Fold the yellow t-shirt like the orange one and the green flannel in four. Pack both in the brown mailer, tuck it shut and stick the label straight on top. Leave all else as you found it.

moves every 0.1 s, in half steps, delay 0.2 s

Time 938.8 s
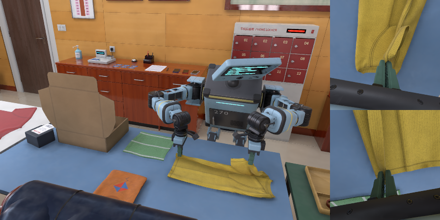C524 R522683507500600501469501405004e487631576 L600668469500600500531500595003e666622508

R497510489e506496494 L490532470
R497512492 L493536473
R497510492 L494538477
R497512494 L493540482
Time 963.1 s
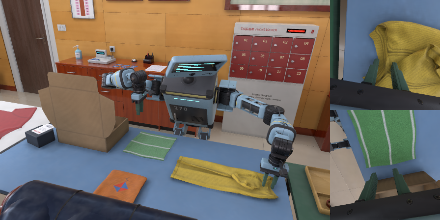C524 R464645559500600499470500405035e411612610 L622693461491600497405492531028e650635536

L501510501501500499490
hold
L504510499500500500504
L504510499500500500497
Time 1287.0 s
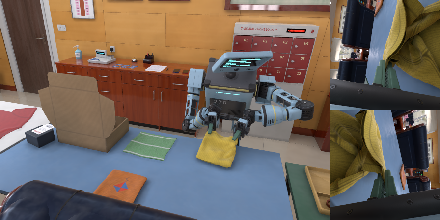C524 R567673545472534410483406470004e548707639 L598674529441534427516594531005e705638559

R503512506 L503510506
hold
hold
hold
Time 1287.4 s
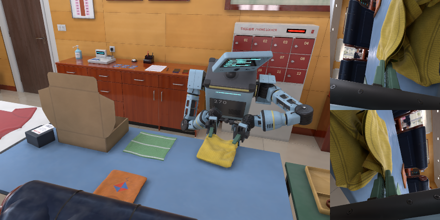C524 R569680549471530409485405473004e547711647 L600681533440530426514595527005e706644560

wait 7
R500504500 L500504500
R500508500 L500510500
R500510500 L500512500
R500512500 L500512500
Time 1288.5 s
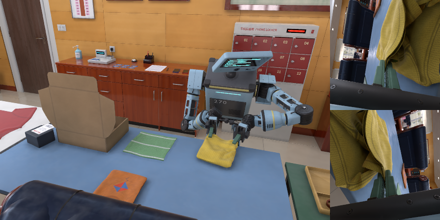C524 R569680549471530409485405473004e547711647 L600681533440530426514595527005e706644560

R500512500 L500510500
R500512500 L500510500
R500510500 L500512500
R500510500 L500512500
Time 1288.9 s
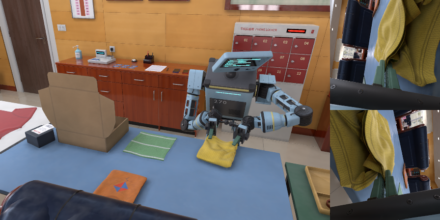C524 R569683549471530409485405473004e547711648 L600684533440530426514595527005e706646560

R500512500 L500512500
R500512500 L500512500
R500512500 L500510500
R500512500 L501510499
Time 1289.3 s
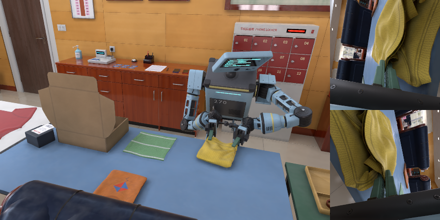C524 R569685549471530409485405473004e546712650 L600687533440530426514595527005e705648560

R500510500 L501510499
R500506500 L500508500
hold
hold
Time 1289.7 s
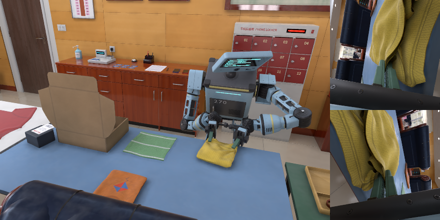C524 R569688549471530409485405473004e546712651 L600689533440530426514595527005e705649560

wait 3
L501502499
L501504499
L500506500
L499506499
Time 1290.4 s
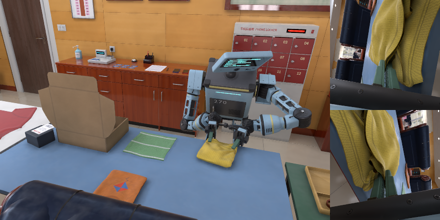C524 R569688549471530409485405473004e546712651 L600690533440530426514595527005e705650560

L499506499
L500500500
hold
hold
hold
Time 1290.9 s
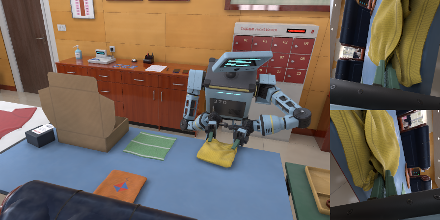C524 R569688549471530409485405473004e546712651 L600690533440530426514595527005e705650560

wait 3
L499502499
R500502500 L500504500
R500502506500498500500 L500504508500496500500
R500502511500494500500 L503504517500494500500
R500502514500492500500 L503502523500494500500
R500502517500492500500 L502502524500494500500
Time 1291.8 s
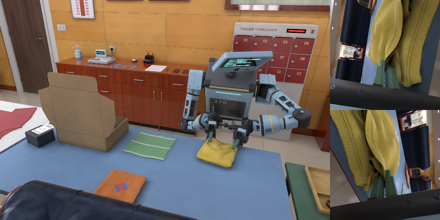C524 R569688550472530409486405473004e546712652 L600690534442530425514595527004e705651560

R502500516500494500500 L502504524501492499500
R500500514500494500500 L503504523501492499500
R500500514500492500500 L504504524500494500500
R500502514501492501500 L504504524500494500500
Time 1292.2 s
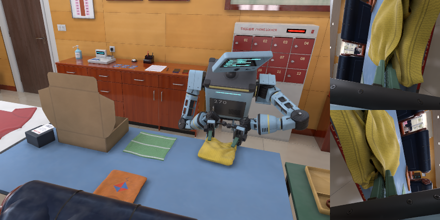C524 R570688554478530407487405472004e542713656 L601690539446530421512595528004e702654560

R500502514501494501500 L502504524501492499500e479508496
R500500514500494500500 L502504524501492499500e479506496
R500500514500494500500 L503504523501494501500
R500500514500494500500 L503504523501494501500
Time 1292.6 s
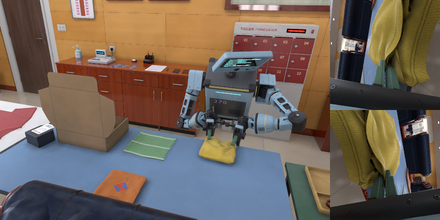C524 R570688557483531406489405471004e538713659 L601690544451530418511595528004e698656560

L503504514501496499500
R500502503500498500500 L500504506
R500502500
hold
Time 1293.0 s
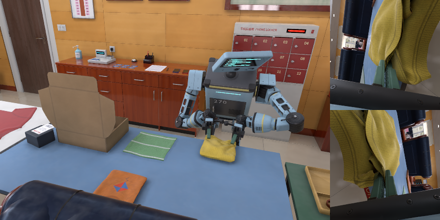C524 R570688559485530406489405471004e536712661 L602690547453530417510595529004e696658560

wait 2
R500486503493500504500 L500488506494500503500
R503474508486500506500 L503474511487500504500
R504482516480500506500 L504478518483500506500
R506494523479500507500 L506492523482500507500
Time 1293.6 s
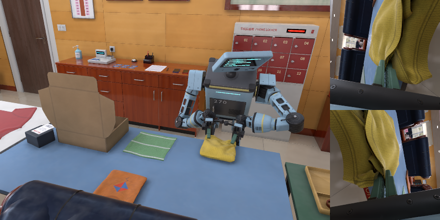C524 R570687559485528405491404473004e536712662 L602689547453528417509596527005e696658560

R509504525479500507500 L507502524479500507500e490520504
R509508525480500506500 L509508525479500507500e487522504
R507512524479500507500 L509514525479500507500
R506514520479500507500 L506516523479500507500
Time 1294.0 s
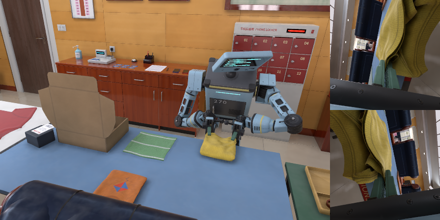C524 R571685564484514402495401487004e536714670 L604686552452514414505599514005e695661561

R504510510487500504500 L503510511486500506500
hold
L500500500
R500500500
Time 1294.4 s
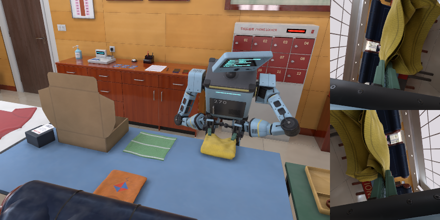C524 R572688568484500401500400500004e536714678 L605689556451500413500600500005e693667562

hold
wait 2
R500500500500500500511 L500500500500500500512
hold
hold
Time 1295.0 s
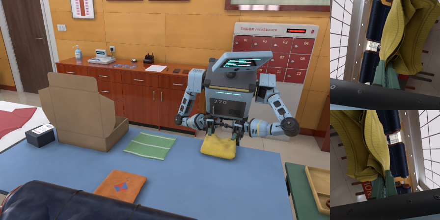C524 R573688568484500401500400500004e536714678 L605689556451500413500600500008e693667562

hold
hold
hold
hold
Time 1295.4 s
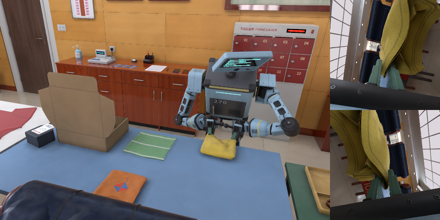C524 R573688568484500401500400500015e536714678 L605689556451500413500600500017e693667562

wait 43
R500500500500500500505 L500500500500500500504
R503500511497500500500 L504502510497500500500
R507502527493500501506 L509502525493500501505e509532517
R510502541490500504500 L514502540492500503500e517554531
R513502549489500506500 L519502547489500503500e521560538
R512502537492500503500 L514502537489500503500e516542530
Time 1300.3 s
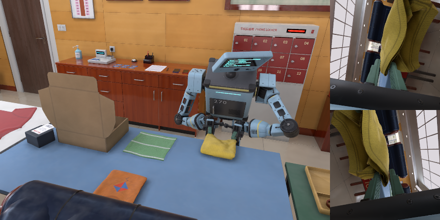C524 R573688572484497401501400503021e536714682 L606689560451497413499600497023e694670564

Le506518514
hold
R499500499
hold
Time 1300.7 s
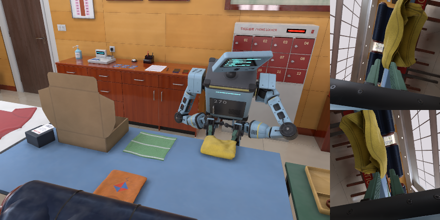C524 R575688578484492402503400508021e537714689 L609690566451491413497600491023e697678570

R499500501499500501520 L500500500500500500519
R500508506496500501500 L503508506496500501500e506514511
R503516514490500501532 L506516514492500503537e513530524
R504520518487500504500 L509520517487500504500e517538531
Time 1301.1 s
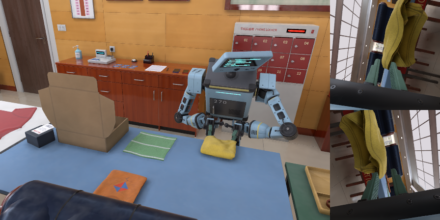C524 R575689578484490402503400509041e536713690 L609690566451490413497599490038e697679571

R503520520486500506524 L509520517487500504528e519536532
R502520518487500504500 L509520517487500504500e511528528
R502520518487500504500 L509520517487500504500e503518517
R501514513492500503500 L504514513492500503500
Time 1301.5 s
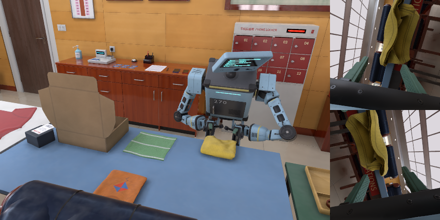C524 R576693582485481403506402518079e535713693 L611694570452482414494598482080e700686576

L501506504
R500500500
hold
R500498500500500500466 L500498500500500500465
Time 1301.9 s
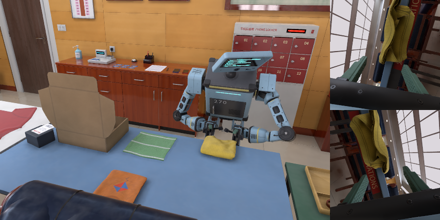C524 R576695584485476404508403523079e534712695 L611696572453476415492597477081e701688578

R500472497501500499500 L500472497503500500500
R497440492506500497460e507504493 L497440492506500497467
R493430482513500496474e514508480 L494428480513500496500
R491434472517500494500e518512462 L490434470517500494500
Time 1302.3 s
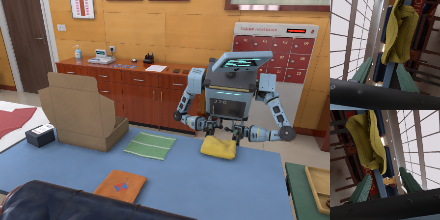C524 R576691584485477404507403522056e534712695 L611692571452478415493597479049e701688578

R494456477513500496500e491506449 L491458477513500496500
R499484490e459492448 L497484492
Re445484451
Re445480448
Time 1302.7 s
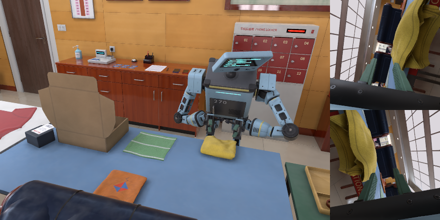C524 R575679579484487402504401512038e535714687 L610681566452488413496599488038e701681573

Re447478448
Re453476448
Re456474448
Re460472447
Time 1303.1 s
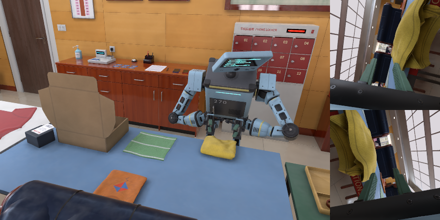C524 R575679579484487402504401513038e521708673 L610681566452487413496599488038e701681573

R499500499e461468445
Re466466446
R500500500501500501500e471466446
Re476466445
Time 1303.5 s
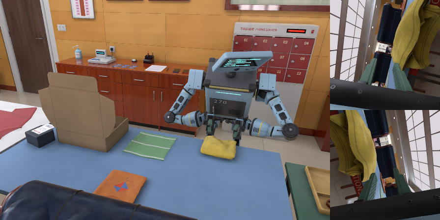C524 R575679579484487402504401513038e514703664 L610681566452487413496599488038e701681573

Re478464445
Re483462446
R499500499e486460446
Re488458446
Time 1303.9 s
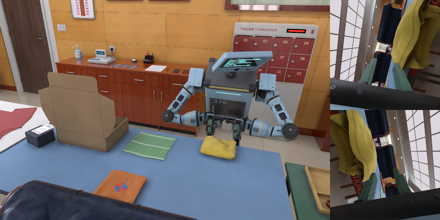C524 R575679579485487402504401512038e508693649 L610681566452487413496599488038e701681573

Re494458446
Re497456446
R499494493501500499497e498450445 L497496494503500500497
R490476470510502496500e493442448 L491478472511500497500
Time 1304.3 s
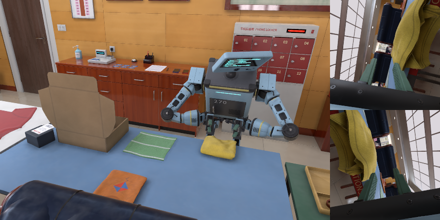C524 R575679579485487402504401512038e506686641 L610681566452487413496599488038e701681573

R484462451521502493500e486446466 L484460451520500494500
R480462446528500491500e483452480 L483460446527500490500
R481470451531500491500e484456485 L484468451531498488500
R481474453532500490500e489458486 L487476453531496488500
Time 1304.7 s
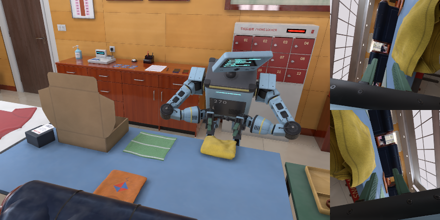C524 R572673571484498401501400502035e504674630 L607675559452498412499600498035e701677570

R483478455532502490500e487458485 L488478455532498490500
R481482456532502490500 L487482456532498490500
R483484458532500490500 L487484459531496488500
R484488462532500490500 L486486463531496488500
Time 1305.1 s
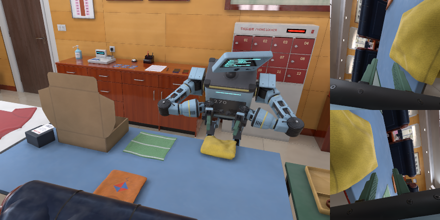C524 R567667560484526405492403475035e501663626 L604669547455526415508597525035e698666563

R487490465534502488500 L488488466534498488500e483462483
R490492470532502490500 L491492472534498488500e482464485
R491494475532502493500 L491494475531496488500e477470486
R490496479534502491500 L491496477531496488500
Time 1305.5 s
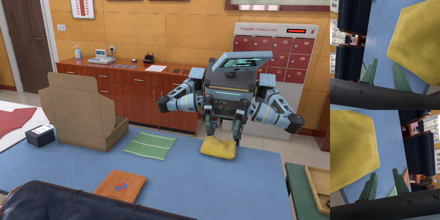C524 R564665552486549414484413453035e501656623 L601666540460550423516586548035e694658560

R491496480534502491500 L491496480532498487500
R493496482532502493500 L491496483532498487500
R494498483532502493500 L494498483530496487500
R494498486532504493500 L494498483530498487500
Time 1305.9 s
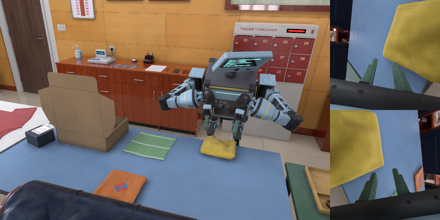C524 R562664548488568428479427435035e502652620 L599665535467568435522573565035e690654558

R496498487532504493500 L494500486532498487500
R494500489532502493500 L496500490531498488500
R497500492532502493500e521474479 L496500493530498487500e475464495
R499500493532502496500e520462480 L497498494530498484500e476450493
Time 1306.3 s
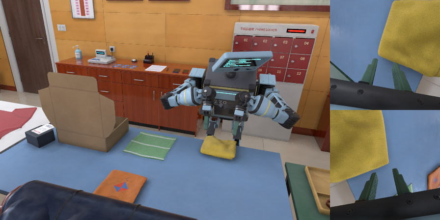C524 R561664544491584447474447419035e507647615 L598665532476585452527553581035e683649556

R497500494532502496500e520456480 L500498494530498484500e475452495
R499500496532502496500e521456481 L499500496528498486500e475458497
R499500496532502496500e524458481 L499500496528498486500e472458500
R501498499532502496500e527460481 L499500499531498486500e466458503
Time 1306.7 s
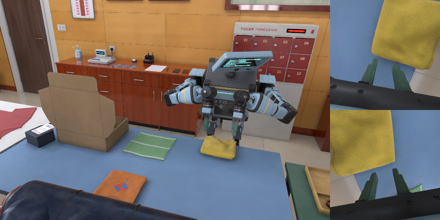C524 R561664543494595470471470409035e511640610 L597665531487595473530530590035e677641555

R500500500530502496500e527466484 L500500500527498487500e469466503
R500500500517500497500 L500498500516500493500
hold
hold
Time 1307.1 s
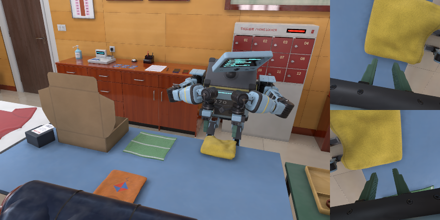C524 R561664543498600493469493405035e518631606 L597665530498600493531507595035e669632556

hold
B501498500
B502495500
R497500500 B504491500
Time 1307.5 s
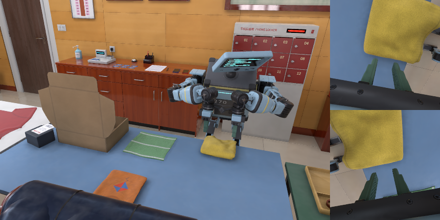C524 R561664543498600493469493405035e518631606 L597665530498600494531507595035e669632556

B506488500
B507485500
B508481500
B509478500
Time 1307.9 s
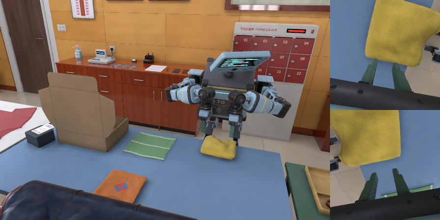C524 R556664542498600493469493405035e514631605 L593665530498600493531507595035e666632555

B511476501
B512473501
B513471500
B514469500
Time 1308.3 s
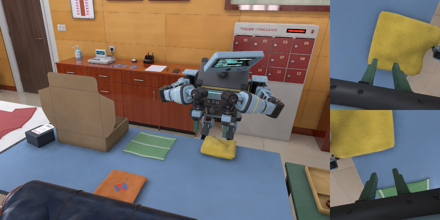C524 R545664541498600493469493405035e504631604 L582665529498600493531507595035e656632554

B514467500
B515466500
B516464500
B517463501
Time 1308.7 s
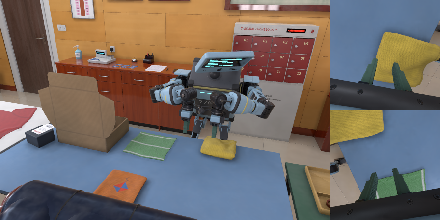C524 R528664539498600493469493405035e485631602 L565665527498600493531507595035e637632552

B517462501
B517462500
L501500501 B517461500
B517461500
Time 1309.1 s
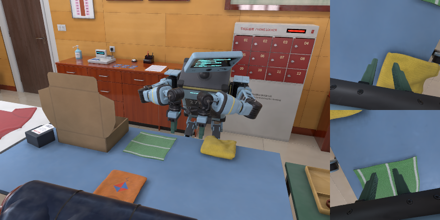C524 R512664538498600493470493405035e471631601 L549665525498600493531507595035e623632551

B516462501
B516464501
B516465500
B515466500
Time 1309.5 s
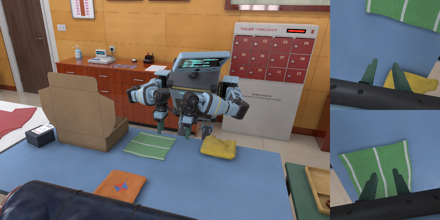C524 R492664536498600493470493405035e448631598 L529665523498600493531507595035e601632549

B515467500
B514469500
B513471500
B511474501
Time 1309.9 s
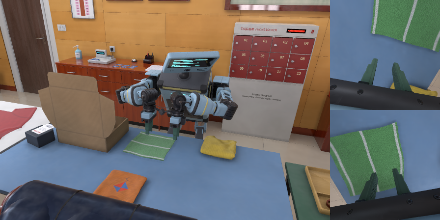C524 R477664534498600493470493405035e436631597 L514665522498600493531507595035e588632547

B510476501
B509479500
B508483500
B507486500
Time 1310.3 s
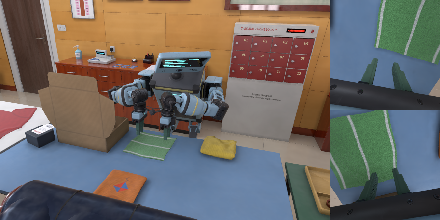C524 R465664533498600493470493405035e423631596 L502665521498600493531507595035e575632546

B505489500
B503491500
B502495500
hold
